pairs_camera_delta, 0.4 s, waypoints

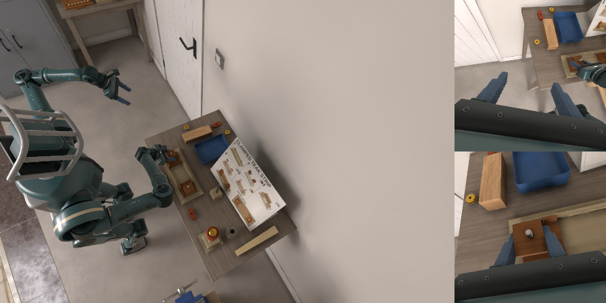R -319 21 1458, 54 4 84, 49 80 -35, 44. L -521 -290 1322, 53 31 79, 13 89 -43, 80. Base. Camera 2189, 10 -46 -88

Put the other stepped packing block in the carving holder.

R: position x=+0 y=+1 z=+2 rotation rx=-0.4 ry=+0.3 rz=-0.2 grip=+17 | L: position x=+0 y=+0 z=+0
